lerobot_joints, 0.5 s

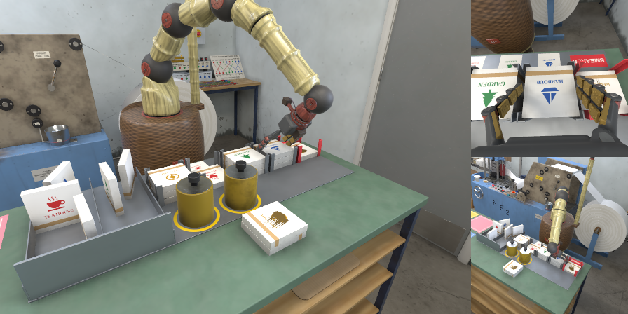R joints -23 39 28 67 15 84 16, 487 278 71, -65 0 -76, 0 100 0, 118. Torso joints 249. Base. Camera 1180 -327 456, -76 48 -43, 53 85 1
{"j1.pos": -23.4, "j2.pos": 39.0, "j3.pos": 27.7, "j4.pos": 67.3, "j5.pos": 15.2, "j6.pos": 84.0, "j7.pos": 16.5, "grip.pos": 90, "t1.pos": 248.8, "forward.pos": 0.0, "left.pos": 0.0, "turn_left.pos": 0.0}

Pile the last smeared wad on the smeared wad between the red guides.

{"j1.pos": -20.7, "j2.pos": 35.1, "j3.pos": 25.6, "j4.pos": 67.5, "j5.pos": 11.9, "j6.pos": 85.7, "j7.pos": 16.2, "grip.pos": 100, "t1.pos": 248.9, "forward.pos": 0.1, "left.pos": 0.0, "turn_left.pos": 0.0}
